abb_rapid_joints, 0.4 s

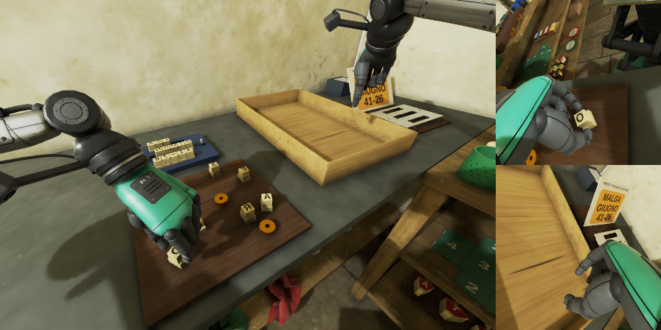R joints 136 21 -110 41 87 -73 43, 792 -257 162, -1 -2 -100, 92 -40 0, 20, tips 16 22 124, 15 71 126, 7 43 74, -10 41 66, -22 39 60. L joints 128 64 -100 119 132 -73 -65, 423 133 40, 0 0 -100, 41 91 0, 19, tips 15 -23 124, 15 -71 126, 7 -43 74, -10 -40 66, -21 -39 59. Torso joints 77. Base. Head 3 14. Camera 262 5 326, 81 5 -59, 5 -100 -2
T_ROB_R: MoveAbsJ [135.6,20.8,-109.6,40.6,87.0,-73.0,42.8], vmax, fine, tool0;
T_ROB_R: g_MoveTo 20.0;
T_ROB_R: Set_thumb [15.5,22.2,124.2];
T_ROB_R: Set_index [14.7,71.4,125.8];
T_ROB_R: Set_middle [6.6,43.2,74.1];
T_ROB_R: Set_ring [-9.6,40.7,66.2];
T_ROB_R: Set_little [-21.5,39.0,59.5];
T_ROB_L: MoveAbsJ [128.5,64.2,-99.7,119.0,131.6,-73.3,-64.8], vmax, fine, tool0;
T_ROB_L: g_MoveTo 19.1;
T_ROB_L: Set_thumb [15.1,-22.9,123.8];
T_ROB_L: Set_index [15.3,-70.9,125.6];
T_ROB_L: Set_middle [6.5,-43.2,73.9];
T_ROB_L: Set_ring [-9.6,-40.0,66.1];
T_ROB_L: Set_little [-21.5,-39.4,59.3];
Set_torso [77.4];
Set_base [0.0,0.0,0.0];
Set_head [2.8,14.2];

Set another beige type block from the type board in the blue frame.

T_ROB_R: g_MoveTo 20.5;
T_ROB_R: Set_thumb [15.7,21.6,124.2];
T_ROB_R: Set_index [14.6,71.1,125.7];
T_ROB_R: Set_middle [6.5,43.3,74.3];
T_ROB_R: Set_ring [-9.6,40.7,66.3];
T_ROB_R: Set_little [-21.4,39.0,59.6];
T_ROB_L: g_MoveTo 11.0;
T_ROB_L: Set_thumb [15.1,-28.5,124.8];
T_ROB_L: Set_index [15.3,-62.5,125.7];
T_ROB_L: Set_ring [-9.6,-40.0,66.2];
T_ROB_L: Set_little [-21.5,-38.9,59.6];
Set_base [0.0,-0.2,0.0];
